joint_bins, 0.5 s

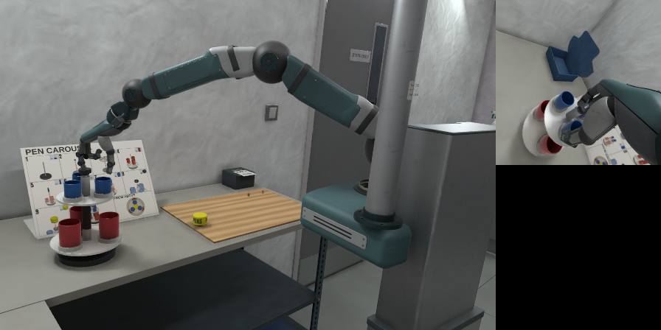R joints -45 53 60 31 0, 583 536 274, 0 0 -100, 71 71 0, 40, tips 15 9 124, 14 85 125, 6 43 74. Torso joints 772. Camera -502 788 564, 80 -55 -24, -55 -83 7

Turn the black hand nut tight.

133 167 41 177 130 105 128 128 128 128 128 128 128 128 128 128
